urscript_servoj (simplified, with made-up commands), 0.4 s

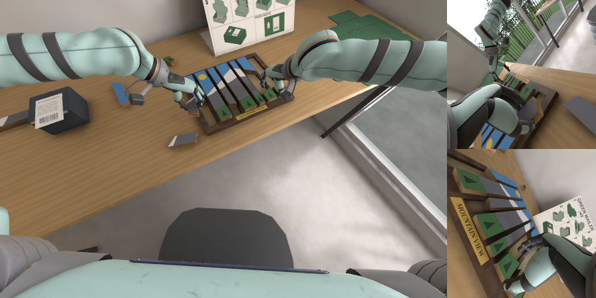R joints 95 64 -83 107 76 -60 50, 592 -138 855, 15 -19 -97, 76 65 -1, 54, tips 13 6 105, 20 72 105, 6 72 106. L joints 94 74 -81 115 118 -47 -8, 494 119 877, 1 -4 -100, -27 96 -4, 25, tips 13 -21 105, 20 -59 105, 5 -59 105. Torso joints 152. Base. Camera 193 4 1238, 41 3 -91, 5 -100 -1
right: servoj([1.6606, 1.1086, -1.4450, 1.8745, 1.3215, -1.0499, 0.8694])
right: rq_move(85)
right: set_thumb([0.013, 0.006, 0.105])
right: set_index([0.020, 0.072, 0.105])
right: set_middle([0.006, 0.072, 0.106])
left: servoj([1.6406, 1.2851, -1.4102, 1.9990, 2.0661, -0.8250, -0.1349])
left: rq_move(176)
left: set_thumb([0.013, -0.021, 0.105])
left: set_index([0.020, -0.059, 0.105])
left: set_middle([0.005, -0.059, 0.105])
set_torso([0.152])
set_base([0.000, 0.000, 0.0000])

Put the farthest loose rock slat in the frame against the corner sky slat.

right: servoj([1.6622, 1.1104, -1.4443, 1.8774, 1.3225, -1.0512, 0.8709])
right: set_thumb([0.012, 0.005, 0.105])
right: set_index([0.020, 0.073, 0.105])
left: servoj([1.7155, 1.1688, -1.5281, 1.9514, 1.7233, -0.6852, 0.2752])
left: rq_move(223)
left: set_thumb([0.015, -0.038, 0.100])
left: set_index([0.020, -0.049, 0.103])
left: set_middle([0.005, -0.051, 0.102])
set_base([0.000, 0.000, -0.0002])
